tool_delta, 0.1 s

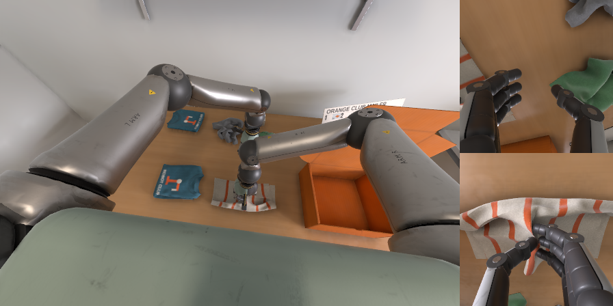R 63 685 215, 0 100 0, -100 0 7, 0, tips 0 -7 143, 23 4 145, 0 10 147, -23 5 145. L 93 646 429, 0 100 0, 53 0 85, 46, tips 0 33 145, 23 -31 147, 0 -31 147, -23 -31 146. Base. Head 7 57. Camera 1564, 0 84 54, 100 0 0

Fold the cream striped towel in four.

Rt500505498i500499500m500492498r500499500 L500500500500500500501t500500500i500500500m500500500r500500500 B500500500 E500500
